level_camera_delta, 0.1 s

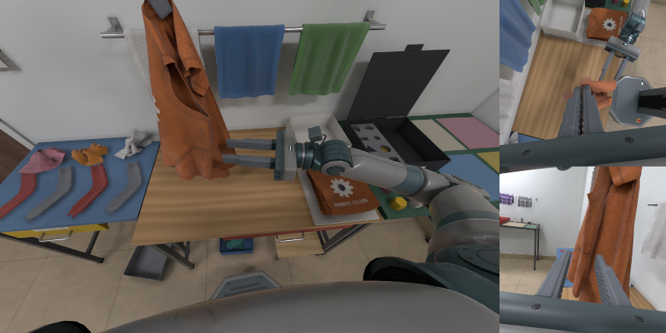R -53 334 311, -99 3 12, 12 -1 99, 42. L -143 65 378, 39 91 15, 44 -5 -90, 3. Base. Camera 686, 0 79 61, 100 0 0

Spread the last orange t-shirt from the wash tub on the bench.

R489501502 L500500500500500500499 B500500500
